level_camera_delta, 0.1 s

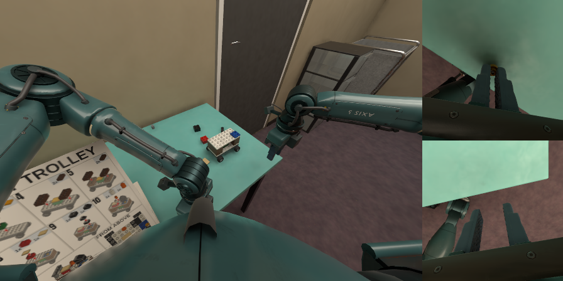R 222 388 312, 1 100 0, 80 -1 60, 30. L -40 471 154, 0 100 0, 46 0 89, 8. Base. Head -3 46. Camera 500, 0 72 70, 100 0 0

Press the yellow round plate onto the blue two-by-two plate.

R500500500500500500500 L500460500500501500492 B500500500
